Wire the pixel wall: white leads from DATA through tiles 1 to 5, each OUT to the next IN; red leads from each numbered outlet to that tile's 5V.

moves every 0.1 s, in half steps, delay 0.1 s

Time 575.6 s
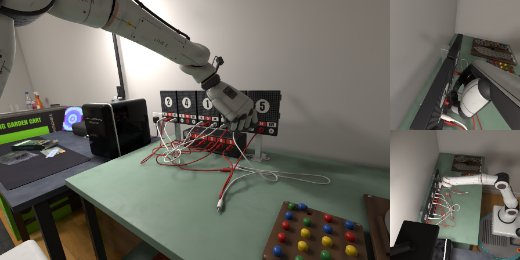C516 R533550413513589544576520438000t526553655i526579657m509564589r485561580l469560572e432467324

Rt504523487i505479486
Rt504522488i505479487
R498500499t502510495i502490495
R497502498t500499500i500501500l500500501
Rl500500501
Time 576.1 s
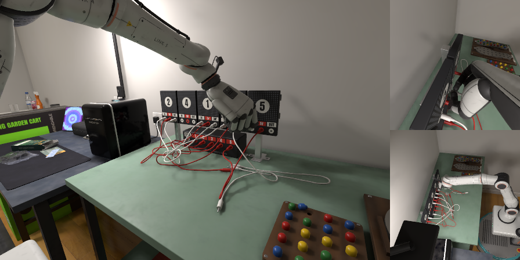C516 R533550413513589544576520438000t526553655i526578657m509564589r485561580l469560572e432466324

Rt500498500i500502500l501500500
R497502498503500502500t500497500i500503500l501500500
R495504497505498506500t500496500i499504500
R493506495507496510500t499498500i499504500m500499504r500499502l500499502
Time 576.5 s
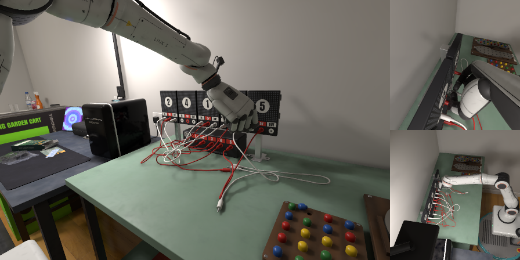C516 R533550412512588545576522439001t526551655i526581657m509564589r485561580l469560572e432466323

R491508496511494513500m500498509r500497508l501496504
R493508495511494513500i500501499m500497511r500498505l501498504
R493506495507496510500m500499510r501496506l501498507
R495504497505498506500r500498505l501499506
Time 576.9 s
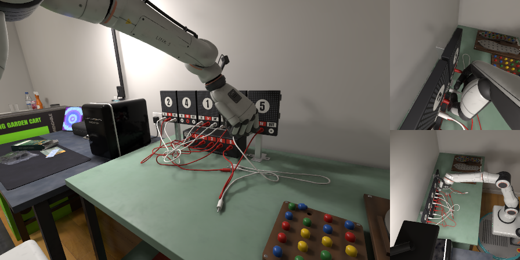C516 R532552412503586551576531443003t525549655i525585657m509561597r486559586l469557576e432465321

R496502499i500499500r500498504l501499506
Rt500500499m499501502r500500503
Rr500501502
Rt499501500i500498500m500500503r500501503l501500502
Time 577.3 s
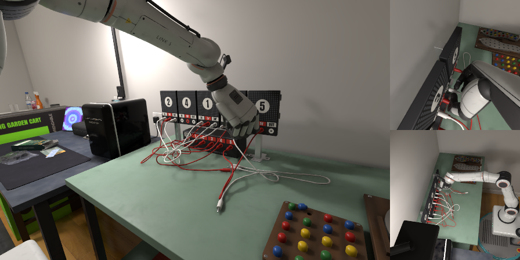C516 R531552412500585553576535445003t525549655i525585657m509562603r486556591l470556583e432465320

Rt500505500i501495500m500500502
Ri501494500l500500501
Rt500504500i501494500
Rt501506497i501492496m500500499r500500499l500500499
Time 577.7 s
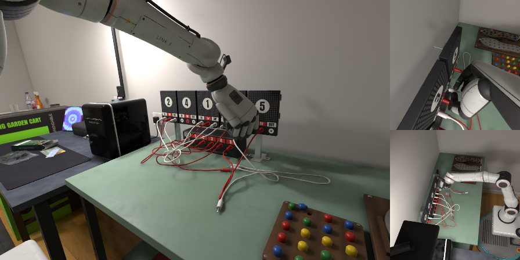C516 R531552412500585553576535444000t525552655i526582658m509561605r486557593l470556585e432465320

Rt502517491i503483489m500500496r500500496l501500496
Rt504527484i505475482m500500495
Rt504527484i506474483m500500495r500500496l501501496
Rm500500495r500500496l501501496
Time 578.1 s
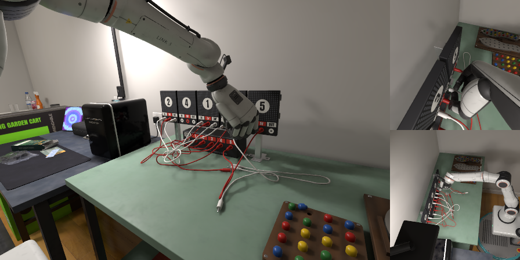C516 R531552412500585553575535444000t525554654i526580656m509562601r486557590l470556581e432465320

Rm500500496r500501496
Rm500500496r500501496l500501497
Rm500500496r500501496l500501497
R497500500
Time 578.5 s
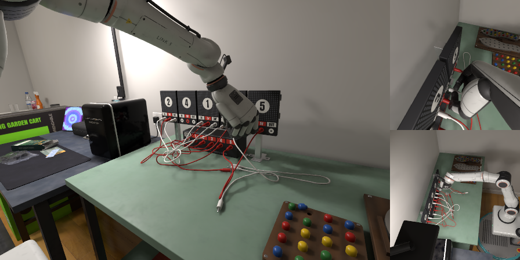C516 R531552412500585553575535444000t525554654i526580656m509562596r486558585l470557578e432465320

R498500503m500500496r499501496l500501497
R500498507
R502498511m500501497r499502498l500501497
R507496515
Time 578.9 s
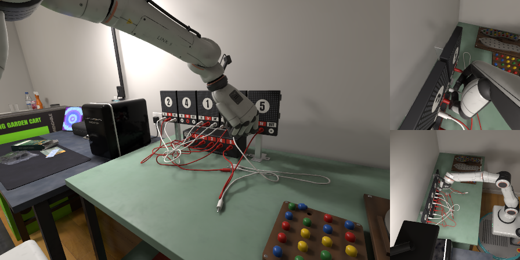C516 R532552412500585553575535444000t524555653i526580656m509562591r486558581l469559574e432466320

R507496517m500502498r500502499
R506496519
R504498518
hold
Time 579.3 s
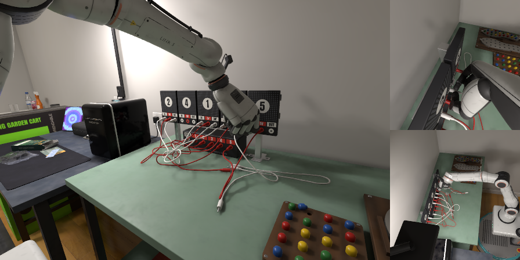C516 R533552414500585553575535444000t522555653i526580656m509564589r486560580l469559572e434466322

R502498514
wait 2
R499500504t506523487i505476485
R497502498t503511495i502488494
R497502498t499500500i500499500
Rt499499500i500501500
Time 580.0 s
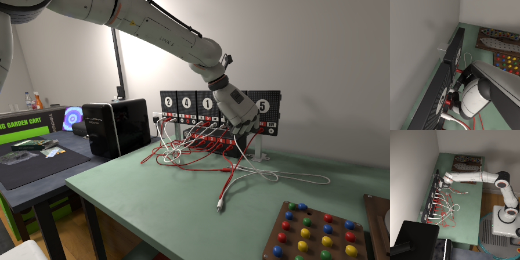C516 R533552413501584553575535444000t522555653i526580656m509564589r486560580l469559572e433466321

R496502499t500499499i500501500
R492502497t500499499i500501499
R491504496
hold
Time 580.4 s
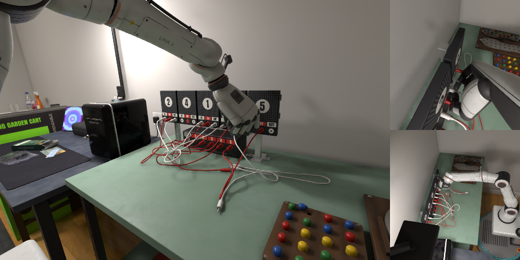C516 R533552413500585553576535444000t522552653i526582657m509564589r486560580l469559572e433466321

R495502497
hold
Ri500501500
hold
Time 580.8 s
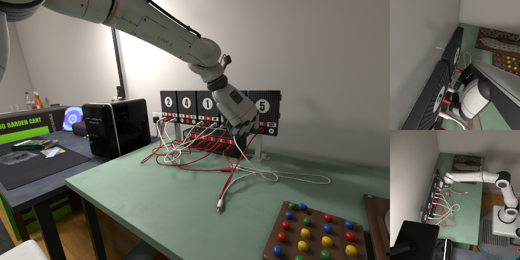C516 R532552412500585553576535444001t522551653i526582656m509564589r486560580l469559572e433466321

Rt503502501m500498517r500497514l501496512
R497502500t503504501
Rt503499501l501498510
Rt502509496i501490496m500501501r500500501l500501501
